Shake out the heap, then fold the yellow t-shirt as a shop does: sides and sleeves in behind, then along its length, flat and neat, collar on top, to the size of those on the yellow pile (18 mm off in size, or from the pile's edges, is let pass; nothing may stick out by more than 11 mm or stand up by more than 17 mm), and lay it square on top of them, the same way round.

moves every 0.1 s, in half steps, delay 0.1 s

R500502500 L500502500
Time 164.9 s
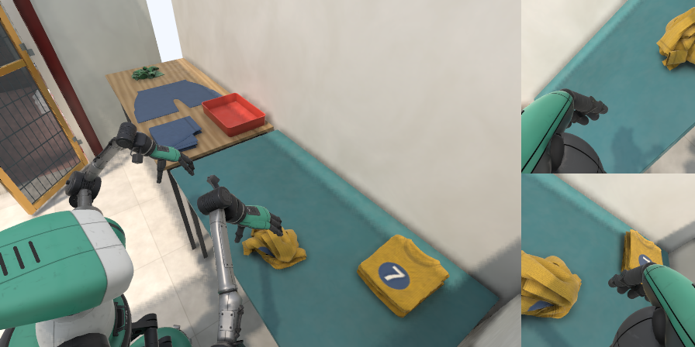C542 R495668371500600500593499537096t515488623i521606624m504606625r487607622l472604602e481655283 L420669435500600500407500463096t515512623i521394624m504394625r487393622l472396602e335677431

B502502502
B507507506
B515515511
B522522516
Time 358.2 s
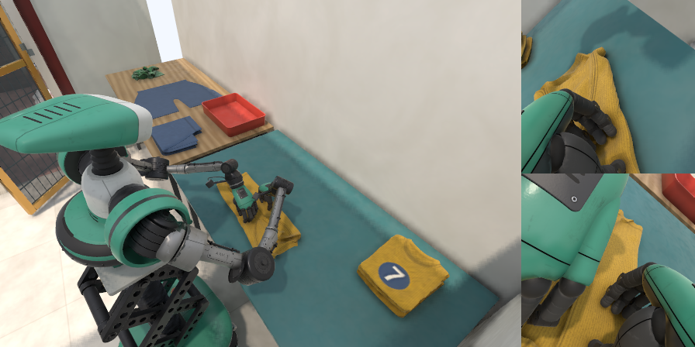C542 R503727453500600501454499589039t515520624i521573625m504574626r488575622l473576609e493684353 L479726434500600500446500584027t515473624i521430625m504432625r487437622l472434609e387694473

L494506496
R500508500i500502500 L494506496
Rt499500501 L491506496
L491508496
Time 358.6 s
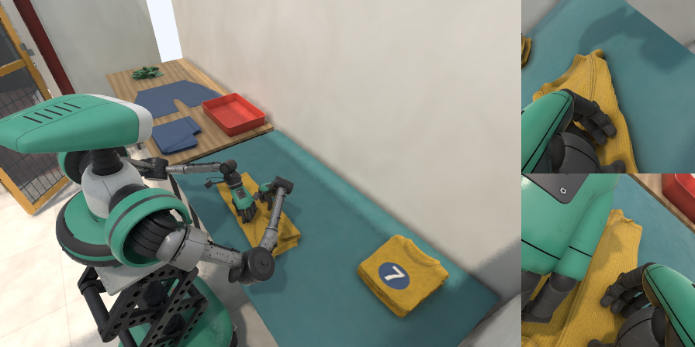C542 R503727453500600501454500589039t515520624i521574625m504574625r488575622l473576609e493684353 L478726433500600500446500584027t515474624i521431625m504432625r487437622l472434609e386694473

L491506496
L491506496
Rt499499500i499500500m499501501 L494508496
hold
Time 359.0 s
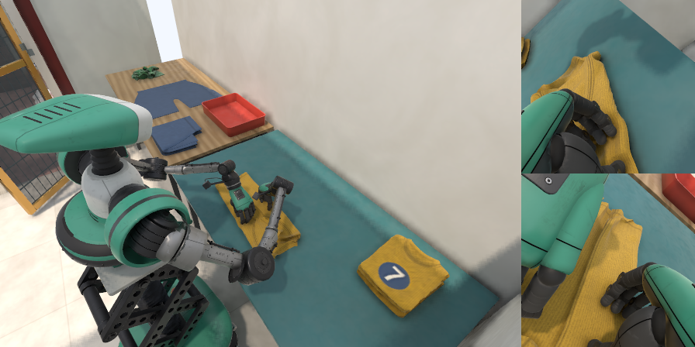C542 R503727453500600500454500589039t515520625i521574625m504574625r488575622l473576609e493684353 L476727432500600500446500584027t514474624i521431625m504432625r487437622l472434609e385695473

R500506500t499499499
hold
R502508499
Rm500501500
R502504499 L497504499
R502492499 L497492499i500501500r500498500l500499500
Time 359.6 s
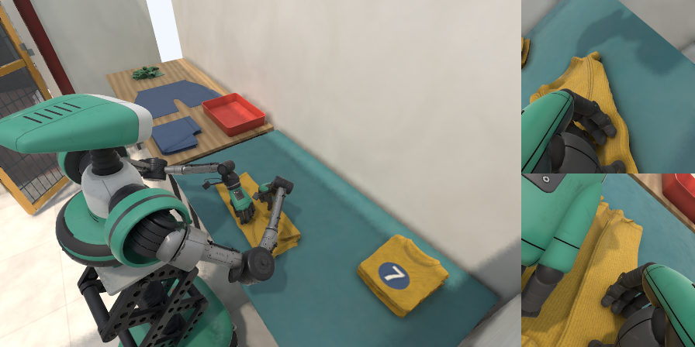C542 R503727453500600501454500589040t515520624i521574625m504574625r488575622l473576609e493684353 L476727432500600500446500584027t514474624i521431625m504432625r487437622l472434609e385695473

R503478501i501500500 L498478501498500501500t501503501i500498500m500497501r500493500l500494500
R501466502 L500466500t500506500i500496500m500494500r500490500l500490500
R497462504t501500500m500499500 L496462506t500506500m500494500r500492500l500491500
R487466518 L487466522
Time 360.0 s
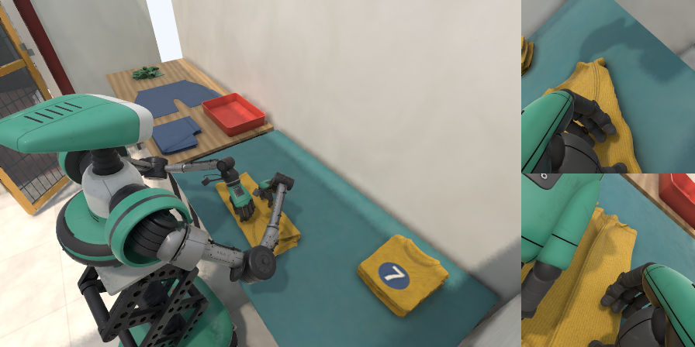C542 R503721453500600500454500589040t514519624i521574625m504575625r488575622l473576609e494683353 L476721432500600499446501584034t515478624i521428625m504428625r487428622l472427609e386694474

R476474537498498501500 L477474543i500499500
R462482559 L465482564
R454486574500498500500 L457486580
R449492577 L453492586
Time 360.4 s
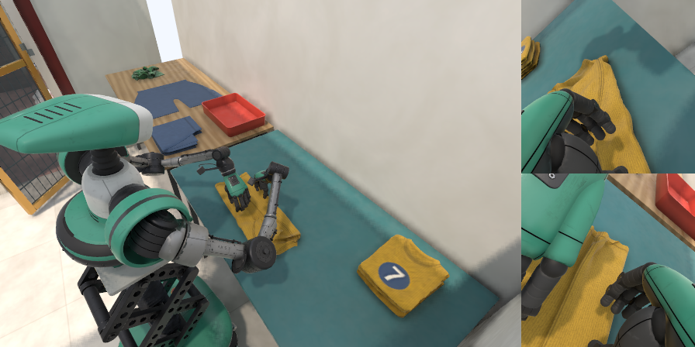C542 R497715462500600499453500588040t515519624i521574625m504574625r488575622l473576609e494682360 L470715443500600500446501584039t515480624i521426625m504426625r487426622l472424609e381692479

R450496574 L454496583
R454500570502498499500 L457500575501500502500
R459502565 L459504570
R460504563500498500500 L461506569
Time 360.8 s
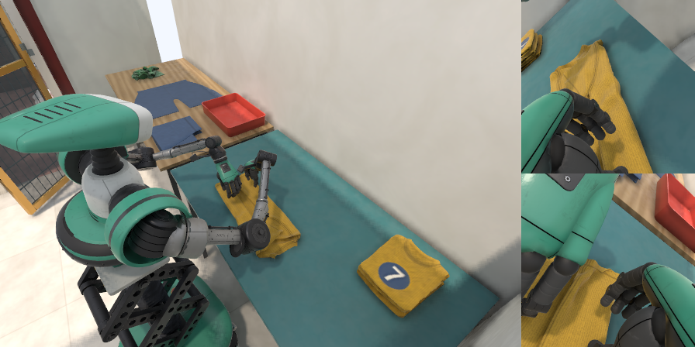C542 R486714480500600500452500588040t515519624i521574625m504574625r488575622l473576609e489680378 L459714462500600499446501584039t515480624i521426625m504426625r487426622l472424609e368689486

R458506563500498500500 L461508569
R456510564502498499500 L461510569
R457512562502498499500 L461512566
R464514554 L467514559
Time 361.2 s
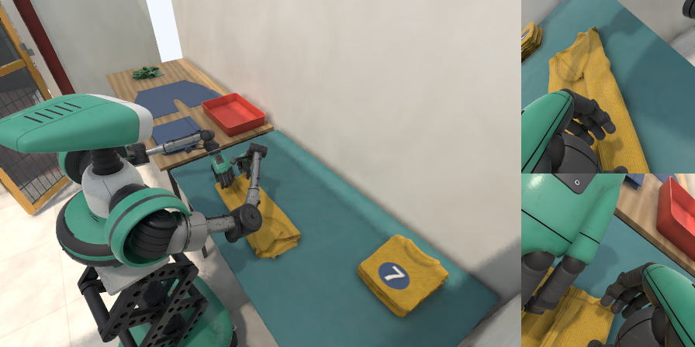C542 R477716494500600499450500587040t515519624i521574625m504574625r488575622l473576609e482678392 L451716477500600499446501584039t515480624i521426625m504426625r487426622l472424609e360686489

R470514544500498500500 L473514549
R478512533 L479512535
R484508521 L485510523
R494506510502500499500 L492506511
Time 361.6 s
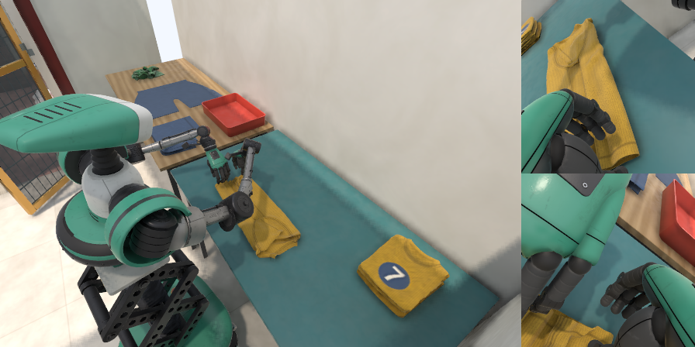C542 R472718501500600499449501586040t515519624i521574625m504574625r488575622l473576609e477675399 L447718485500600499446501584039t515480624i521426625m504426625r487426622l472424609e357685490

hold
hold
hold
R500506500 L500506500
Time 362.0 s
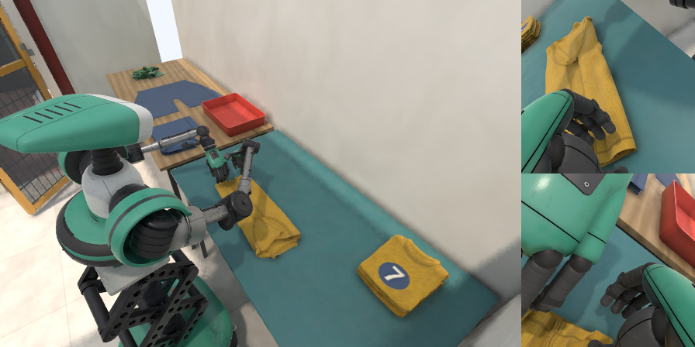C542 R472718502500600500449500586040t515519624i521574625m504574625r488575622l473576609e476675400 L446718486500600499446501584039t515480624i521426625m504426625r487426622l472424609e356685490

R502512499500498500500 L502512499502500499500
R502518499 L504518498
R504520498500498500500 L504522498
R504522498500496500500 L504522498
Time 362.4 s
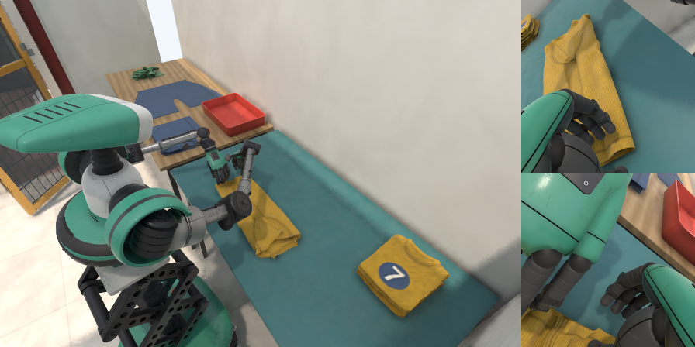C542 R472721502500600500448500586040t515519624i521574625m504574625r488575622l473576609e476675400 L447720486500600500446500584039t515480624i521426625m504426625r487426622l472424609e356685490

R504522500 L504522498502502499500
R503518501500498500500e503494501 L504518498
R500512500e506492499 L502514499
R502508499
